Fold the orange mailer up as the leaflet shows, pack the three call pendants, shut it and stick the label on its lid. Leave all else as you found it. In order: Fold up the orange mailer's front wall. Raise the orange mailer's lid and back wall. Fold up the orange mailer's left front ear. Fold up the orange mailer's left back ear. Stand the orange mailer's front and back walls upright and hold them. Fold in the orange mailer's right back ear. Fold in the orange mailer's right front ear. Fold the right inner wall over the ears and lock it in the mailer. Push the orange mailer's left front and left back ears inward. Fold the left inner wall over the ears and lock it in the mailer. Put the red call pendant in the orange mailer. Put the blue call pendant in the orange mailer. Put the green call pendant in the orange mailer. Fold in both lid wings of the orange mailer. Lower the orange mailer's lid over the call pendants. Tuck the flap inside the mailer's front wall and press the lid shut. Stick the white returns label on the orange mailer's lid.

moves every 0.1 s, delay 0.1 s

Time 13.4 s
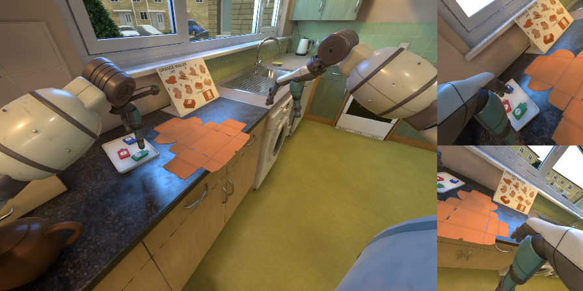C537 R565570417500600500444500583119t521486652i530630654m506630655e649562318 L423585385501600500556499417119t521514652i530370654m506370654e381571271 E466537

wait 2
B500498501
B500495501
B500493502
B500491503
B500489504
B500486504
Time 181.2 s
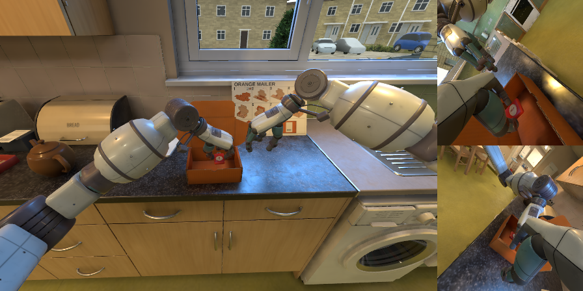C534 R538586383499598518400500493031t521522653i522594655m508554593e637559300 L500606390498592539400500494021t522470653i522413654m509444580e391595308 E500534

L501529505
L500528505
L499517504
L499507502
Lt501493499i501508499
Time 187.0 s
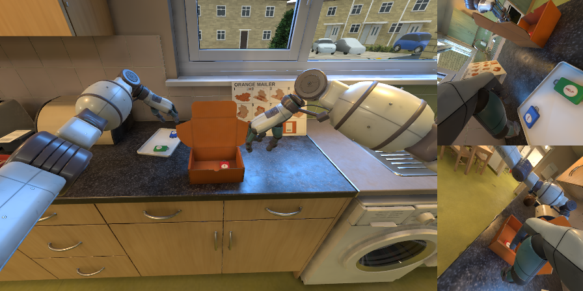C534 R538587383499598518400500493031t521522653i522594655m508554593e638559300 L436594458508587549401501513032t522478654i521406655m509446593e410557330 E500534

L503503513
hold
hold
hold
hold
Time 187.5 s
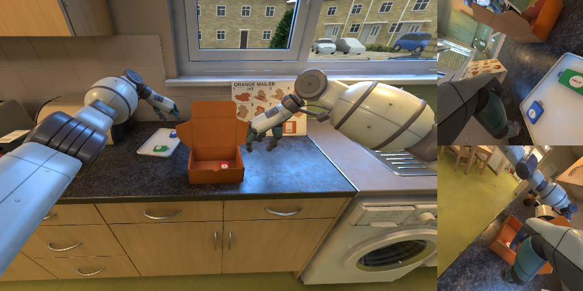C534 R538587383499598518400500493031t521522653i522594655m508554593e638559300 L436594461507587550401500514032t522478654i521406655m509446593e417551332 E500534

hold
L502512500500499500500
L502525498500498500500
L501534497500497500500
L501532498500497500500
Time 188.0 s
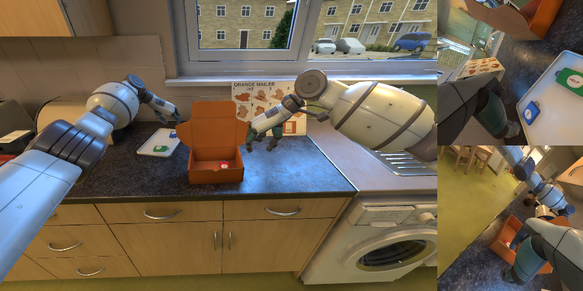C534 R538587383499598518400500493031t521522653i522594655m508554593e637559300 L436604460505587550401500511032t522478654i521406655m509446593e414559331 E500534

L502528499
L501524500
L501522500
L500520500
L500514500
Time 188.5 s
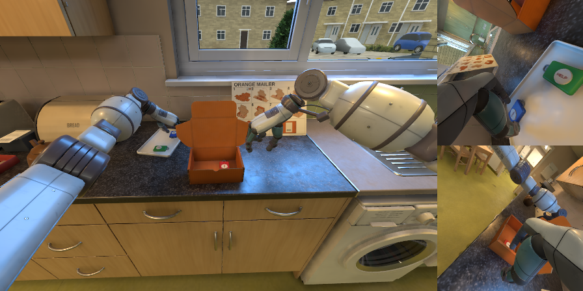C534 R538587383499598518400500493031t521522653i522594655m508554593e637559300 L437615460505587550400500510032t522478654i521406655m509446593e414565330 E500534

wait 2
Li500501500
hold
Lt500496500i501504500
L500501500t500492500i501508500
L500500500t500489500i501511500
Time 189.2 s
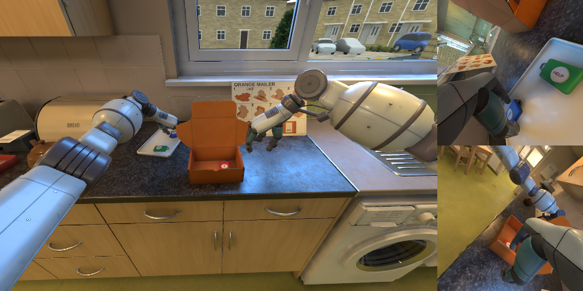C534 R538587383499598518400500493031t521522653i522594655m508554593e637559300 L437615460505586550400500510030t521477654i521406655m509446593e414565330 E500534

Lt500497499i500503499
Lt500493498i501508498m500500498
Lt501488497i502513497m500501496
Lt501486497i502514497
Lm500500496
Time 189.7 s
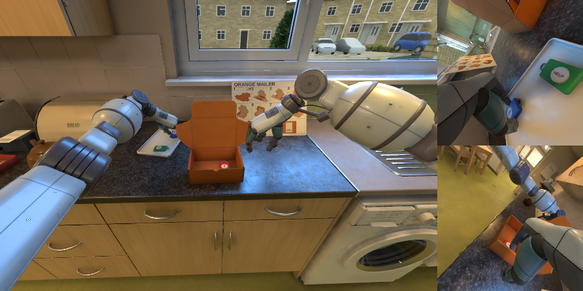C534 R538587383499598518400500493031t521522653i522594655m508554593e637559300 L437615460505587550400500510020t521470653i522413654m509446589e414565330 E500534

Li502513498m500500496
Lm500500496
Lm500500496
L499501500t501491499i501508499m500500496
L499501499t501495499i501504499m500500496
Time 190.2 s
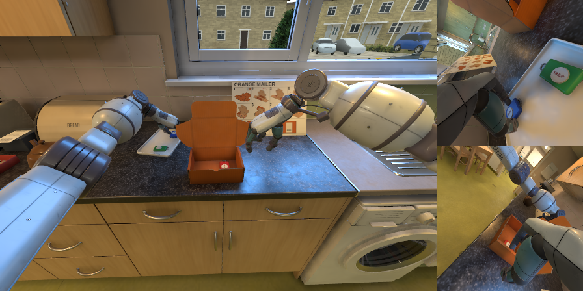C534 R538587383499598518400500493031t521522653i522594655m508554593e637559300 L437615460505587550400500510020t521470653i522413655m509446584e414565330 E500534

hold
Lm500499498
Lt501493499i501507499
Lt501492499i501508499m500498498
L500497499t501490498i501511498m500499499
L499480493t501488498i502512498e478504492
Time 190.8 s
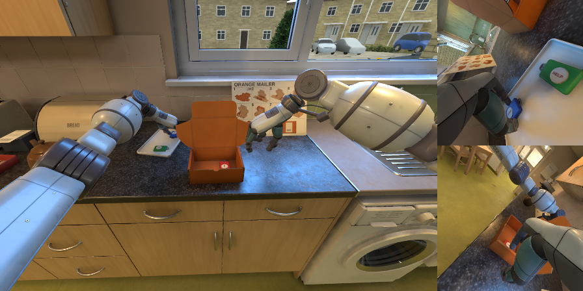C534 R538587383499598518400500493031t521522653i522594655m508554593e637559300 L437615460505587550400500510021t522470653i522413654m509444579e413566329 E500534

L499461484500499500500t501490498i501509498m500500499e462508486
L498454472500498500500t501493499i501506499e450513478
L499459461t501492499i501507499
L498468452500498499500t501490498i501509498
L499473445500498499500t500489498i501511498
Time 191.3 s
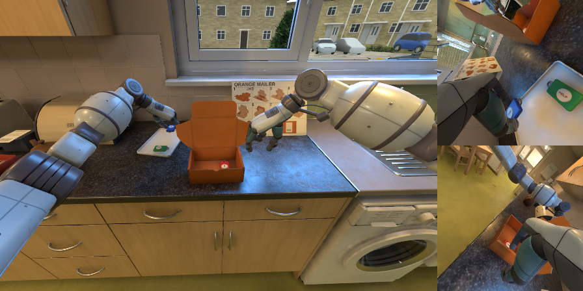C534 R538586383498598518400500493031t521522653i522594655m508554593e637559300 L436598448503587550400499507021t522470653i522413654m509444578e391573318 E500534

L499478438500498499500t501487497i502513497e447517460
L499481433499498499500e448513457
L497485429499498499500t501486497i502514497e450510455
L498491428499498499500e454510452
L499495428499497499500e457507451
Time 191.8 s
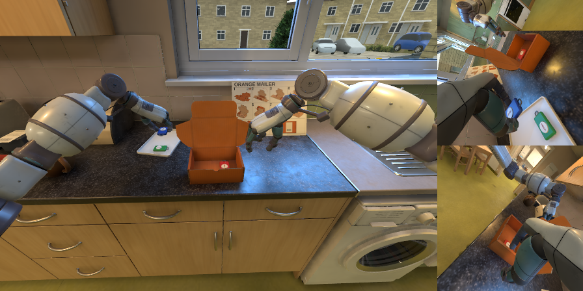C534 R538587383498598518400500493031t521522653i522594655m508554593e637559300 L435588416500586550400499502021t522470653i523413654m509444578e365580296 E500534

L501498430499497499500e460503452
L507501434499498499500e466501457
L517500444499498499500
L529501455499498499500
L542502467
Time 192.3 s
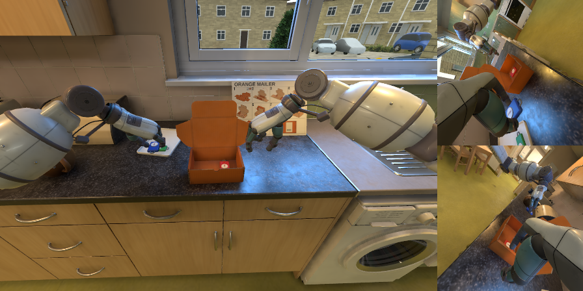C534 R538586383499598518400500493031t521522653i522594655m508554593e638559300 L440588384498586551400499497021t522470653i522413654m509444578e351581278 E500534

L553502480499499499500
L562502493
L567502505499499500500t501487497i501512498
L568503513t501491498i501507499
L566503521500499499500t501493499i501506499
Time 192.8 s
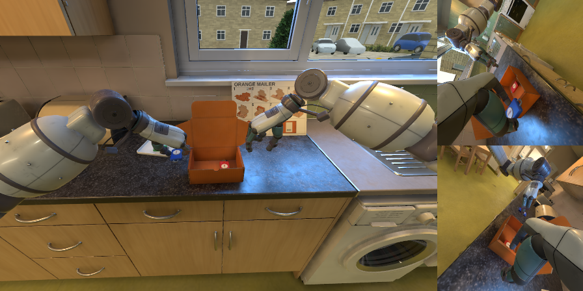C534 R538586383499598518400500493031t521522653i522594655m508554593e637559300 L471589379497587549400499495021t522470653i522413655m509444578e366587293 E500534

L562503531t501492499i501508499e551504543
L551501532t500490498i501510498
L529500521501500500500t501488498i502511498
Lt501487497i502513497
Lt501486497i502514497
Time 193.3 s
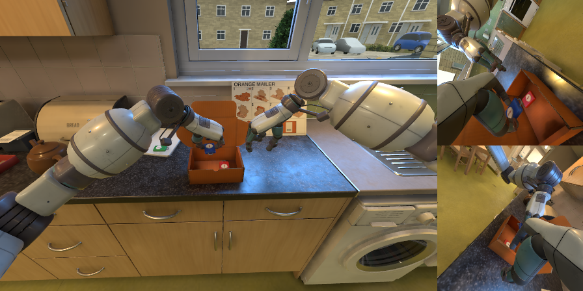C534 R538587383499598518400500493031t521522653i522594655m508554593e637559300 L491590390496587549400499494021t522470653i523413655m509444578e383587307 E500534

Lt501490498i501510498
L500500500t500494499i500505499
Lt501494499m500500501
L501506501
L499518503i501506499
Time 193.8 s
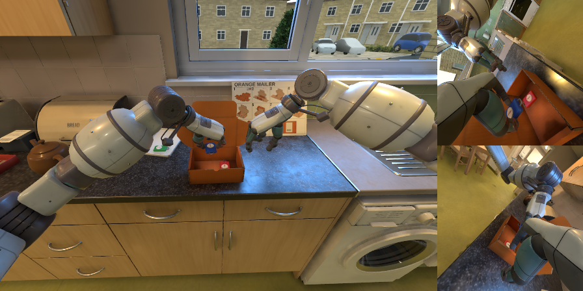C534 R538587383499598518400500493031t521522653i522594655m508554593e637559300 L491590390497587550400500494021t522470653i522412654m509444578e383588307 E500534

L498531504
L498537504
L499536504
L499532505
L499530506
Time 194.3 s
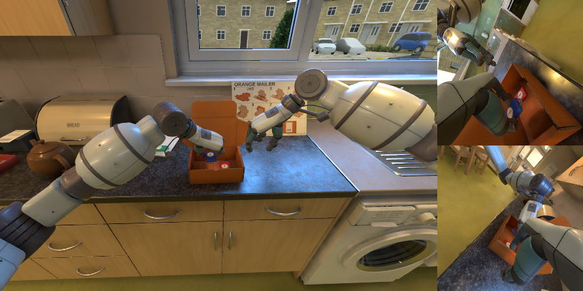C534 R538587383499598518400500493031t521522653i522594655m508554593e637559300 L491605392497587550400500494021t522470653i522412654m509444579e383595303 E500534

L499529506
L500525505
L500514503
hold
Lt501492499i501508499
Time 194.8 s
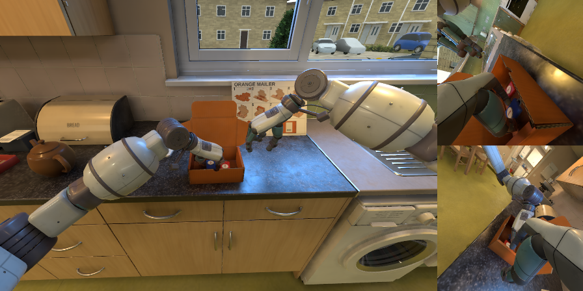C534 R538586383499598518400500493031t521522653i522594655m508554593e637559301 L491615395497587550400500494021t521470653i522412654m509444579e383599301 E500534

Lt501491498i501509499
hold
Lt500497499i500503499
Lt500501500i500499500
hold
Lt501501500i500499500
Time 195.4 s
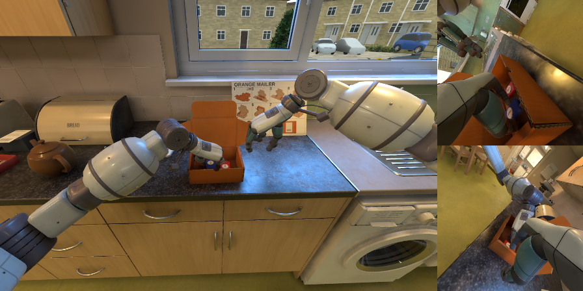C534 R538586383499598518400500493031t521522653i522594655m508554593e637559300 L491615395497587550400501494024t521472653i522412654m509444579e383599301 E500534

Li500498500
Lt501502500i500496500
Lt500506500i499493500m500501503
Lt500507500i499491500m500501507
Lt501507500i499491500m500500507
Li499493501m500500508
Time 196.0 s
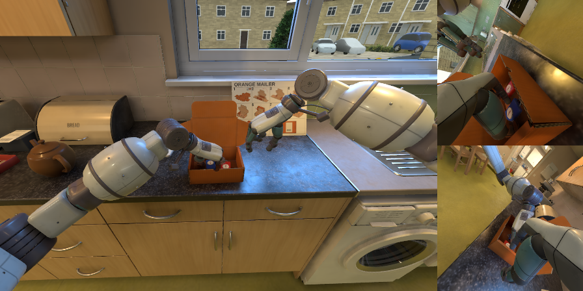C534 R538586383499598518400500493031t521522653i522594655m508554593e637559300 L491616395497587550400500494032t521478653i521405654m509445585e383599301 E500534

Lm500500507
L500502500499499501500t501500501i500500501m500501506
L499500500497497507500t501495500i501503500
L497497500494493514500t501490499i501509499m500500498
L495495500493491519500t501485498i502516498m500501496
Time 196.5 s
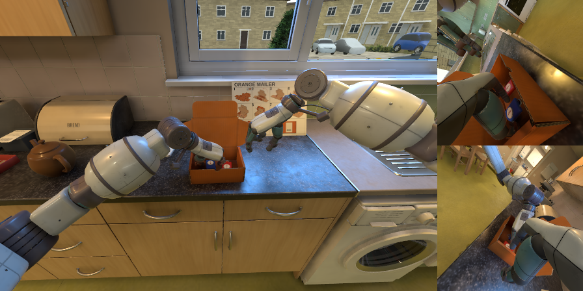C534 R538586383499598518400500493031t521522653i522594655m508554593e637559301 L490615394485588545401489489027t522473653i521406654m509446591e386597304 E500534

L494494499492490520500t500488498i502515498
L493493499492490520500t499507501i499498501m500500503
L495490499492490519500i499491502m500500503
L501478497495496507500i499492501
L509463494498503491500m500499501
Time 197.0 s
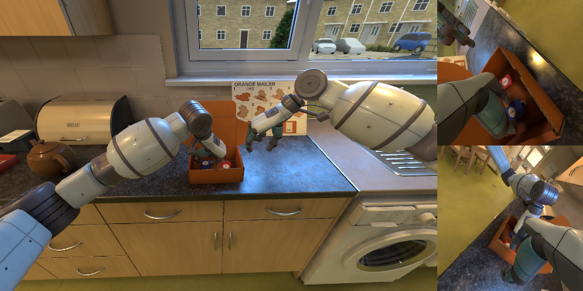C534 R538586383499598518400500493031t521522653i522594655m508554593e637559300 L486610393458585532409463480029t521476653i522407655m509446592e395586315 E500534

L511458488504508482500
L510464480508509481500e476508483
L509471475510509482500e473512478
L508473474510509482500
L487480476507501485500
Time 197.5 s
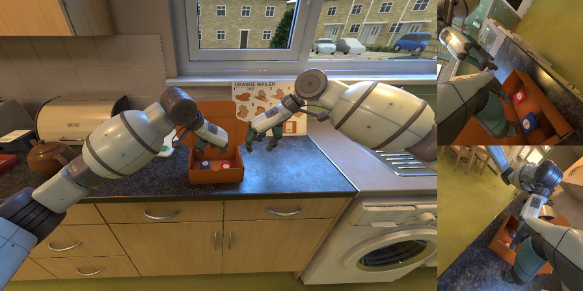C534 R538586383498598518400500493031t521522653i522594655m508554593e637559300 L493592383493588548400497492031t521477653i522406655m509446593e385590308 E500534

L459488479501490490500
L441494483496482493500
L440495487494479493500
L445497492494478493500
L449496496493477493500
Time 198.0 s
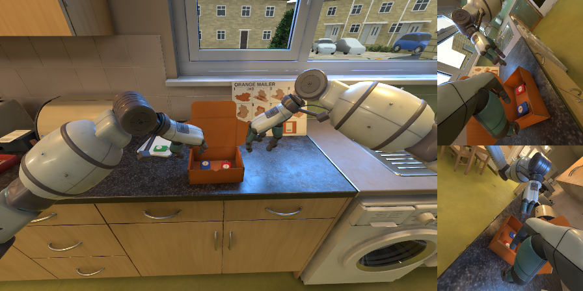C534 R538586383499598518400500493031t521522653i522594655m508554593e638559300 L469589376491591541407507464031t521477653i522406655m509446593e366591290 E500534

L454497502493476493500
L457497509493475493500
L461498519493474493500
L465498528493474493500
L469500538493475493500
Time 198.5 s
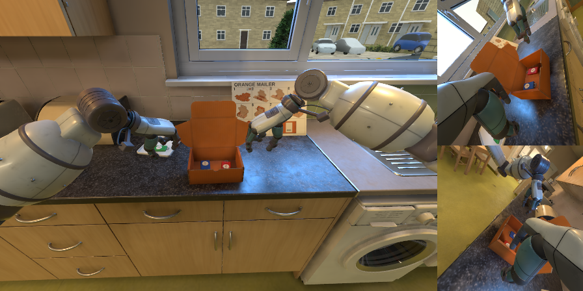C534 R538586383499598518400500493031t521522653i522594655m508554593e637559300 L447588381490596524432511427031t521477653i522406655m509446593e359589283 E500534

L473500546494475493500
L475502552494475493500e518497523
L476503555494474493500
L477505556494474493500
L477507556494475493500
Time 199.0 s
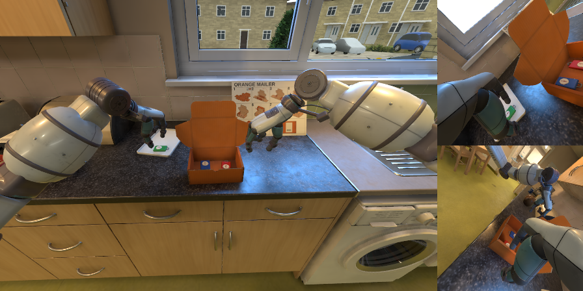C534 R538587383499598518400500493031t521522653i522594655m508554593e637559300 L434589405496600508471507404031t521477653i522406655m509445593e368589294 E500534

L477510557494475494500
L477513556495475494500
L485511539497482496500
L494505518
hold
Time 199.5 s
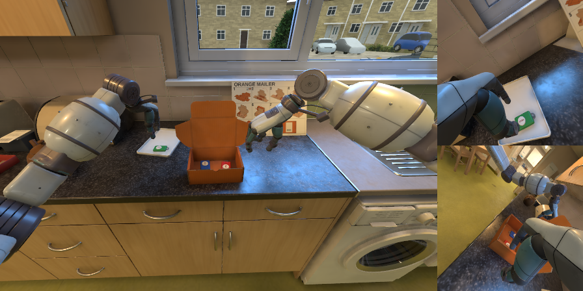C534 R538587383499598518400500493031t521522653i522594655m508554593e637559300 L426594426505600499504499400031t521477653i522406655m509445593e380586305 E500534

L501499499
hold
L502506501
L505518501500501501500
L507529500500502501500
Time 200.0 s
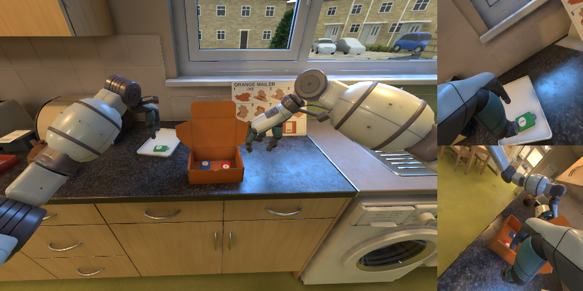C534 R538587383499598518400500493031t521522653i522594655m508554593e637559300 L426596426503600500504500400031t521477653i522406655m509445593e380588305 E500534

L509534499500503501500e499514492
L507531499501503500500
L504528499
L501523500
L500522500
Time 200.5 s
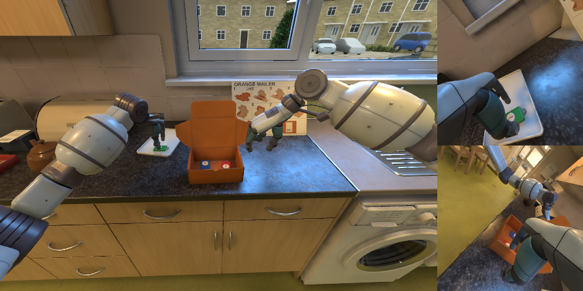C534 R538586383499598518400500493031t521522653i522594655m508554593e637559300 L429611426503600500500500400031t521477653i522406655m509445593e380594302 E500534

L500519500
L500511500
hold
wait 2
Lt500496500i500503500
L500501500t500493500i500506500
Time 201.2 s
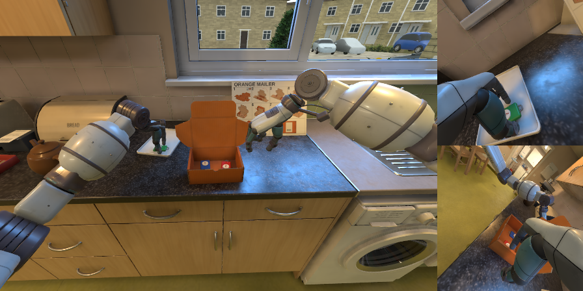C534 R538586383499598518400500493031t521522653i522594655m508554593e637559300 L429615426503600500500500400031t521477653i522407655m509445593e380596301 E500534

Lt500489500i501509500
Lt501493500
Lt501495499i501505499m500500499
Lt501491498i501509498m500501496
Lt501486497i501513497
Lm500500496
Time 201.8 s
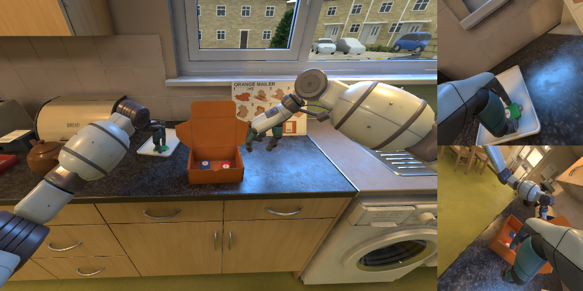C534 R538586383499598518400500493031t521522653i522594655m508554593e637559300 L429615426503600500500500400021t521471653i522414654m509446590e380596301 E500534

Lt501485497i502513497m500500496
L502488496500501500500m500500496
L505464488500503500500m500500496
L509446476501506501500m500500496
L513445462501510501500e481483494
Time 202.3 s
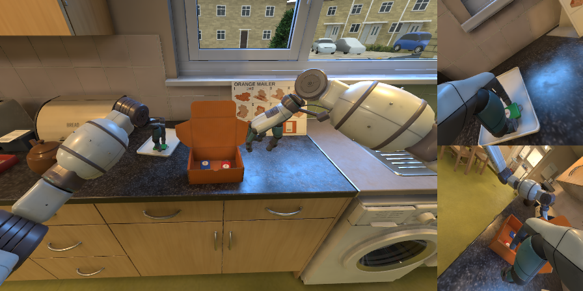C534 R538586383499598518400500493031t521522653i522594655m508554593e637559300 L431607423503600500498500400020t521471653i523414654m509446584e378593300 E500534

L516457450500513501500m500500496
L519468442500515501500
L522480438500517501500
L524487437500519501500t502486497m500498498
L525493442499521501500
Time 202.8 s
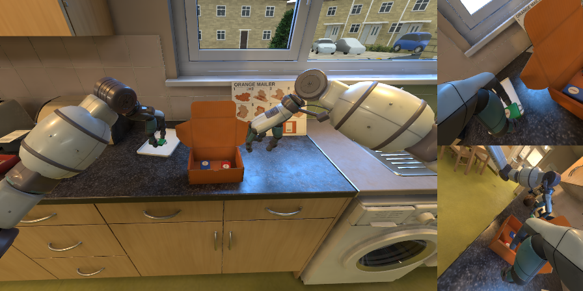C534 R538587383498598518400500493031t521522653i522594655m508554593e637559300 L440589397500600503474503404020t521471653i523414654m509446580e367591292 E500534

L527498450499522501500
L529501463499524501500
L532502475500526501500
L533502487500528501500
L534503495500529502500
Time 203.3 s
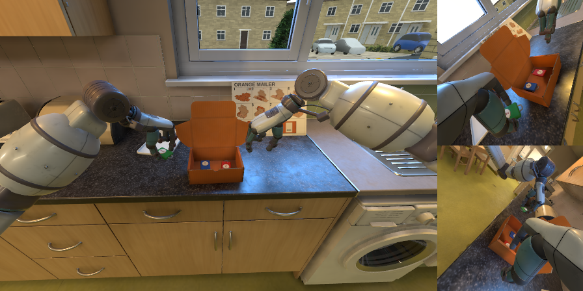C534 R538587383499598518400500493031t521522653i522594655m508554593e637559300 L455589377499600505434503425021t521471653i523414654m509444578e366593289 E500534

L536502499500529502500
L540502501501529502500
L545502501501529501500
L551502502501529501500
L558503503501528502500
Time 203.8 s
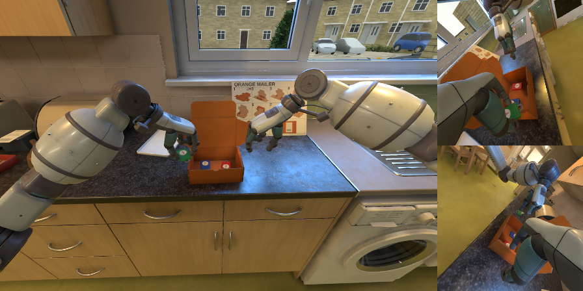C534 R538587383499598518400500493031t521522653i522594655m508554593e637559300 L473590377498600507408501461021t521471653i523414654m509444578e380593302 E500534

L567503505501527502500
L557502505501521501500
L532501502500511500500
L507500500500503500500
L497499499
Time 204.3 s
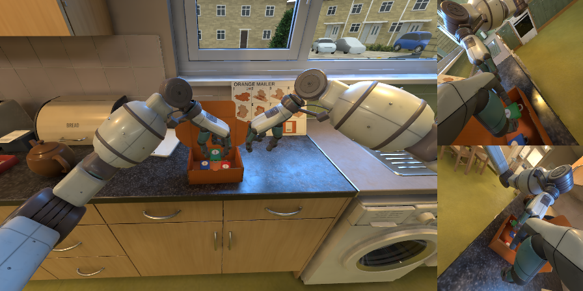C534 R538587383498598518400500493031t521522653i522594655m508554593e637559300 L497591378499600509400499495021t521471653i523414654m509444578e397591314 E500534

hold
hold
hold
L501500501
L501500500
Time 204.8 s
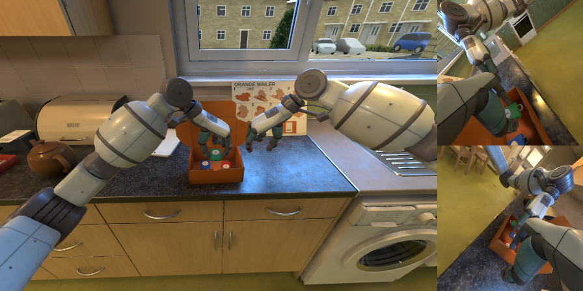C534 R538587383499598518400500493031t521522653i522594655m508554593e637559300 L497591378499600509400499495021t521471653i523414654m509444578e397591314 E500534

hold
hold
hold
L497516511500499504500
L495532519500499508500
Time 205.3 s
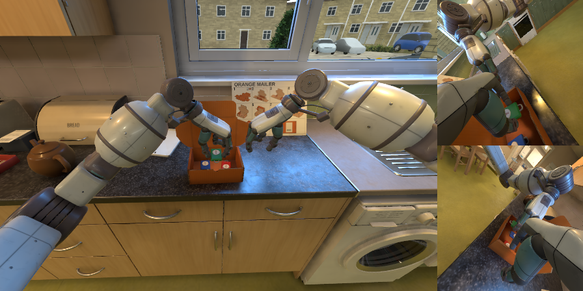C534 R538587383499598518400500493031t521522653i522594655m508554593e637559300 L497591379499600509400499494021t521471653i523414654m509444578e397591314 E500534

L497543516499499512500
L500541506500499513500
L502532498500499510500
L501522495500499506500e500502499
L501516494500500503500
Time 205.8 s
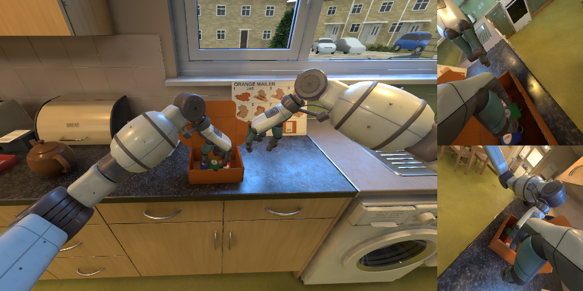C534 R538587383499598518400500493031t521522653i522594655m508554593e637559300 L496610383480598507402481493021t521471653i523414654m509444578e400593315 E500534

L501514495501500502500
L506510497
L509505500
L507504500500501495500
L501506500500501489500
